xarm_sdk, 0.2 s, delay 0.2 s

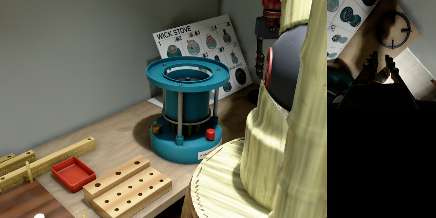R 351 -610 142, 0 1 -100, -76 -66 0, 22. Camera -80 435 564, 57 -68 -46, -77 -64 -1
arm.set_servo_cartesian([351.4, -610.1, 142.5, -179.9, 0.5, -49.0])
arm.set_gripper_position(144)

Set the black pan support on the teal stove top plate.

arm.set_servo_cartesian([324.1, -657.4, 83.1, -180.4, -0.4, -50.0])
